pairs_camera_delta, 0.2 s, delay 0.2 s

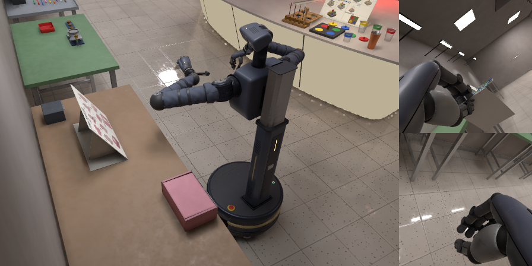R 244 -437 2264, -3 77 64, -94 -23 24, 8, tips 15 35 124, 21 58 125, 4 59 125, -12 59 122, -28 61 109. L -103 -436 2125, -33 -11 94, 17 97 17, 0, tips 15 -43 123, 23 -54 125, 6 -54 124, -10 -43 56, -22 -42 51. Base. Camera 2045, 3 -77 -64

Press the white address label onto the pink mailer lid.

R: position x=-1 y=+0 z=+1 rotation rx=-0.1 ry=+0.0 rz=-0.1 grip=+1 thumb thumb_x=+0 thumb_y=+0 thumb_z=+0 index index_x=+0 index_y=+0 index_z=+0 middle middle_x=+0 middle_y=+0 middle_z=+0 ring ring_x=+0 ring_y=+0 ring_z=+0 little little_x=+0 little_y=+0 little_z=+0 | L: position x=-1 y=+0 z=+1 rotation rx=-0.1 ry=+0.0 rz=+0.0 thumb thumb_x=+0 thumb_y=-9 thumb_z=-3 index index_x=-1 index_y=+5 index_z=-2 middle middle_x=+0 middle_y=+5 middle_z=-3 ring ring_x=+0 ring_y=+1 ring_z=+0 little little_x=+0 little_y=+0 little_z=+0 | base forward=-50 left=+0 turn_left=-0.5
